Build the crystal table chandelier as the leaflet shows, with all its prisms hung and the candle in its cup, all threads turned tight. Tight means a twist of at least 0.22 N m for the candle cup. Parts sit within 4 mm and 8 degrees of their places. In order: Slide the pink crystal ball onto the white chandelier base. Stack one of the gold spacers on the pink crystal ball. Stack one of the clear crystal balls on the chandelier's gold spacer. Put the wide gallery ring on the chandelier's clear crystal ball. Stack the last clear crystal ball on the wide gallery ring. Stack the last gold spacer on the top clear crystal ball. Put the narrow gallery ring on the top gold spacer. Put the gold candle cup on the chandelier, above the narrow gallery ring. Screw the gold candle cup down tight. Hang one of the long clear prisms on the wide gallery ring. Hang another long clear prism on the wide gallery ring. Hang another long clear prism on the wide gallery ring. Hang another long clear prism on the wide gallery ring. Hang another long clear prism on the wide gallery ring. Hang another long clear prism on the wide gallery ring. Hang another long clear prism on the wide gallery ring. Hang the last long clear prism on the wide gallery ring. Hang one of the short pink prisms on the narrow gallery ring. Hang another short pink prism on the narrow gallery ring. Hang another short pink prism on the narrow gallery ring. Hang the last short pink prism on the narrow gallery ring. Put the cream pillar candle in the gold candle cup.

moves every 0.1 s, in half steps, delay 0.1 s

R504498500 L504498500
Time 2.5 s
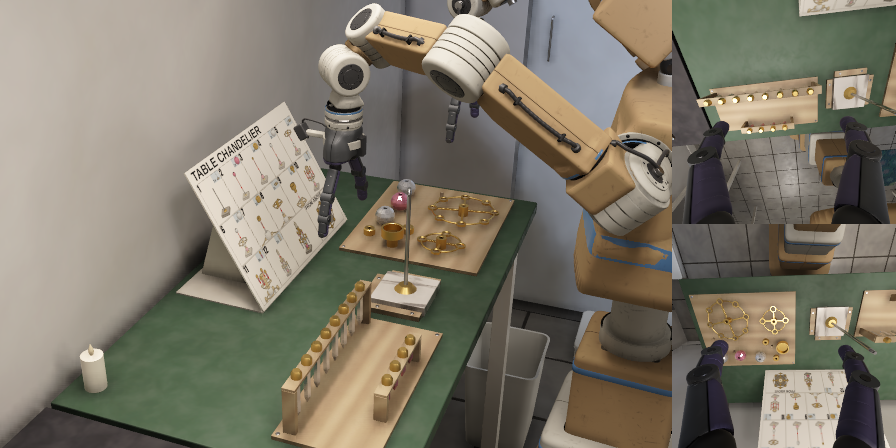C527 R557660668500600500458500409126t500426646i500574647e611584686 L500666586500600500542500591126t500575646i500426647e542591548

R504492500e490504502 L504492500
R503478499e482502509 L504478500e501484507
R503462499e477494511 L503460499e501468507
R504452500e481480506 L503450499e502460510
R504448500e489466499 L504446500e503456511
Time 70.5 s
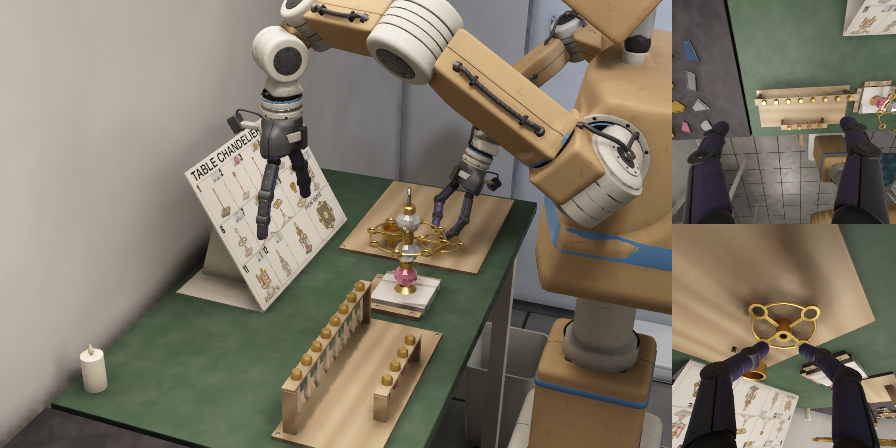C527 R552724681459589481542500409034t500474646i500525647e621629717 L478651556500600500536500593126t500575646i500426647e523576521

R502522496
R501510498
hold
hold
Rt500506500i500493500
Rt500503499i500496499
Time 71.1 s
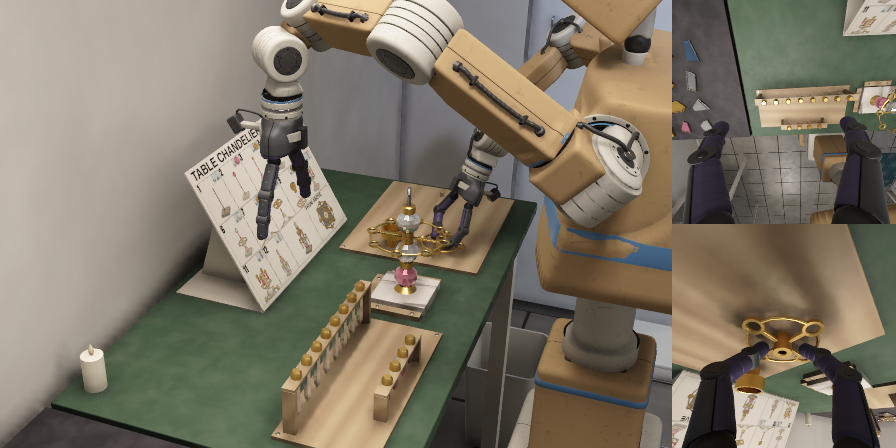C527 R552729680459589481542500409034t500475646i500525647e619632717 L478651556500600500536500593126t500575646i500426647e523576521

Rt500510497i500485495
Rt500505500i500495500
Rt500503501
Rt500503499i500494498
Rt500512494i500479490
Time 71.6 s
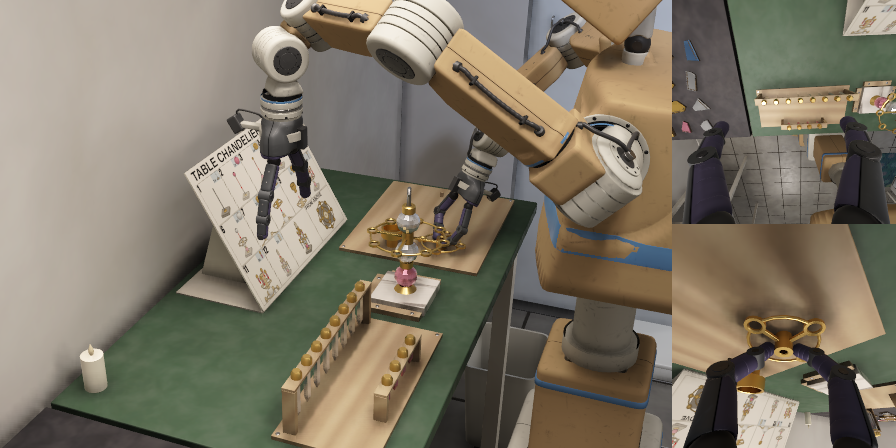C527 R552729681459589481542500409019t500482646i500518646e619632717 L478651556500600500536500593126t500575646i500426647e523576521

Rt500520490i500469483
R501494498i500471485
R501480498t500521491i500470485
R500458496
R497432485
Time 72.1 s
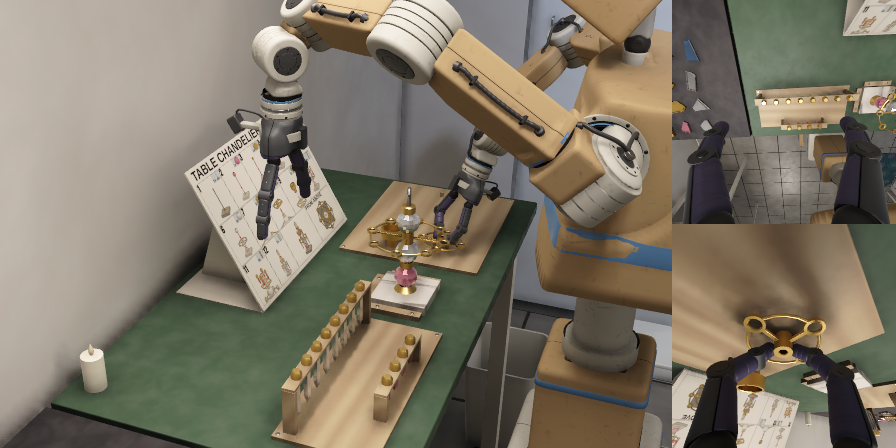C527 R552726681459589481542500409015t500483645i500515645e620630717 L478651556500600500536500593126t500575646i500426647e523576521

R491412473t500520491i500469484e492458503
R485400463
R482396457501498498500
R481394454
R482394452500498500500
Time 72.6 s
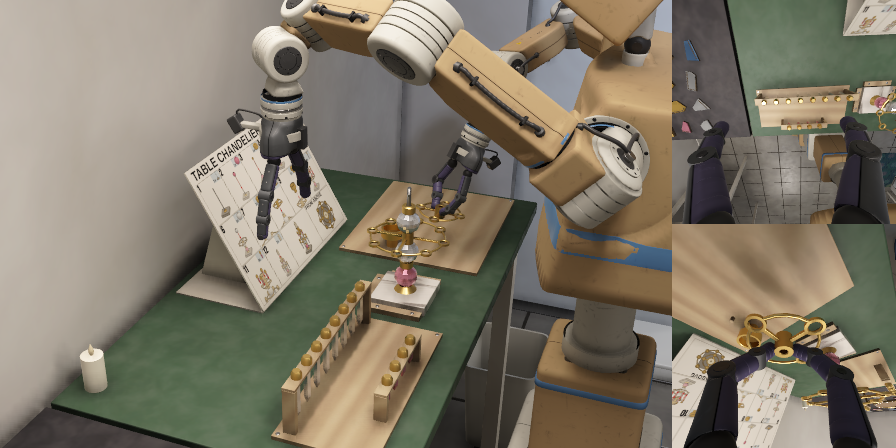C527 R549705674459589481542500409015t500484645i500515645e618621717 L478651556500600500536500593126t500575646i500426647e523576521

R482394452500498500500e461436484
R480394452e455430477
R477396448e454430472
R475406440500498500500e450434466
R468430425500496500500
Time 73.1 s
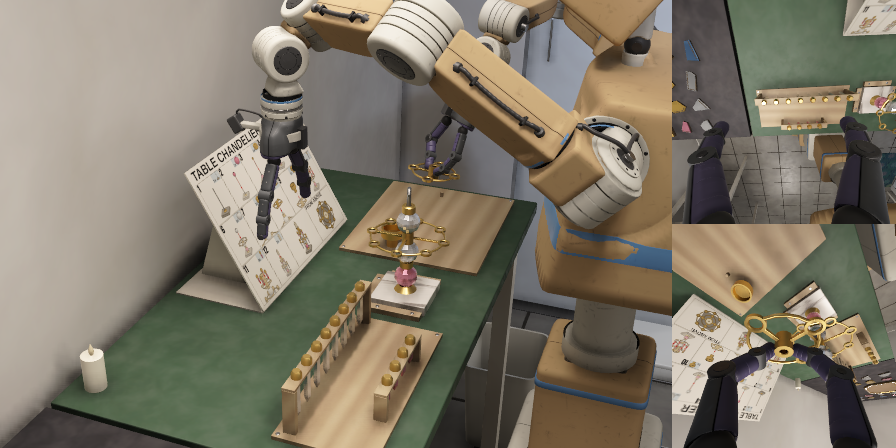C527 R542675660459589481543501410015t500484645i500515645e606601711 L478651556500600500536500593126t500575646i500426647e523576521

R462454411
R458478402498496499500
R461498406
R472506427
R483504451499498502500
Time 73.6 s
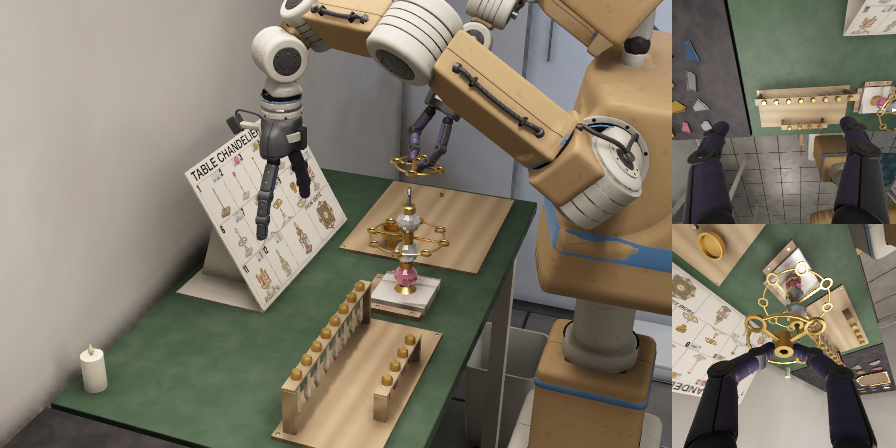C527 R532668637460589480545500411015t500484645i500515645e586594695 L478651555500600500536500593126t500575646i500426647e523576521

R494502477
hold
hold
hold
hold
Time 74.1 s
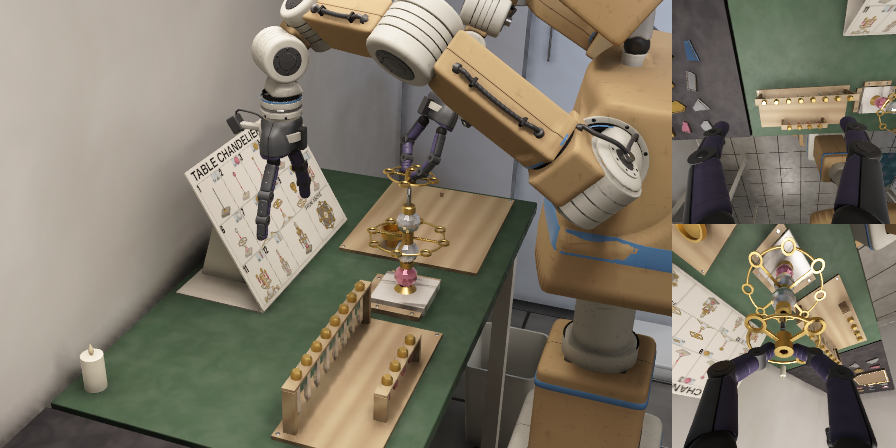C527 R530669633460589479546500411015t500484645i500515645e583594693 L478651555500600500536500593126t500575646i500426647e523576521

hold
hold
R504498502
hold
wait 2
R503500499501500498500
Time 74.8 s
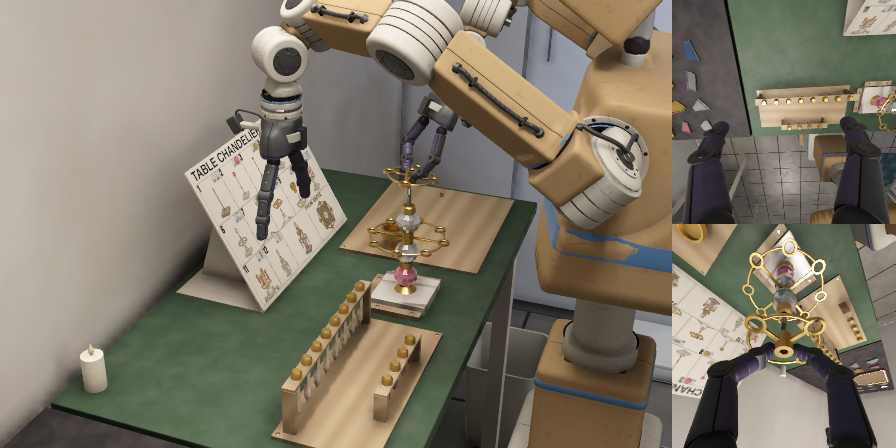C527 R530669633460589479546500411015t500484645i500515645e584594694 L478651555500600500536500593126t500575646i500426647e523576521

R500502500501498494500
R498504499501496494500
R498504499501496494500
R500508500e495500493
R501510498501498498500
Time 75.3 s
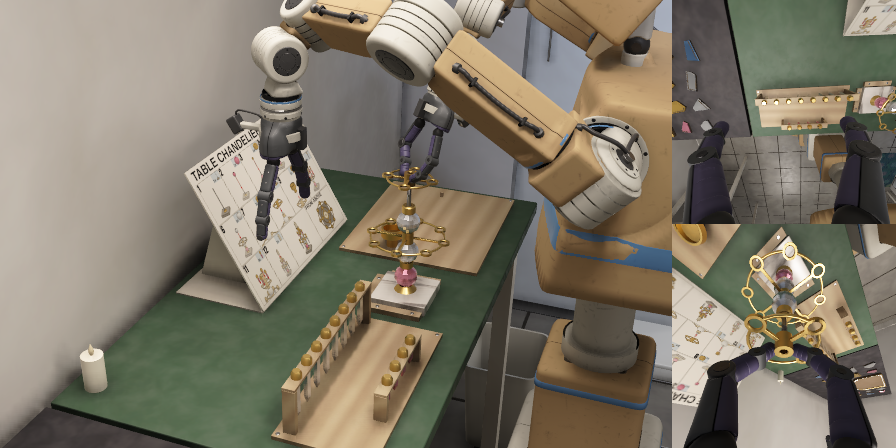C527 R530671633465591479548498412015t500484645i500515645e582595693 L478651555500600500536500593126t500575646i500426647e523576521

R503514499
R503518499
R503526499
R503532499
R503528499
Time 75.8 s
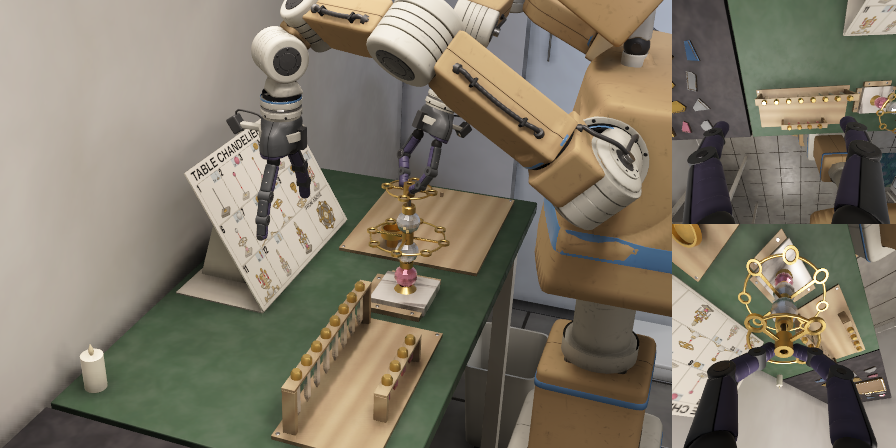C527 R530677633465591479549498413015t500484645i500515645e581597692 L478651555500600500536500593126t500575646i500426647e523577521

R503520499t500515494i500476488
Rt500505498i500491497
R504502500t500499500i500501500
Rt500497500i500503500
Rt500496500i500505500
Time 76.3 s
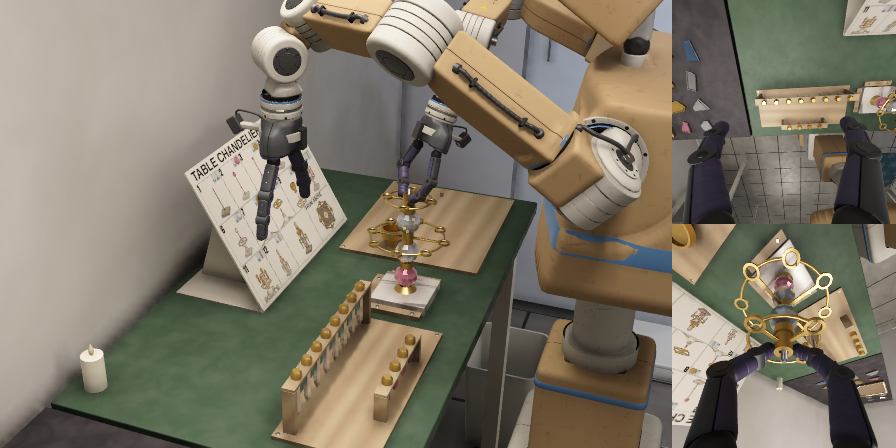C527 R530681633465591479549498413018t500482645i500517646e580601693 L478651555500600500536500593126t500575646i500426647e523577521

Rt500493500i500508500
Rt500495501i500507501
hold
R503496499t500499501
hold
hold
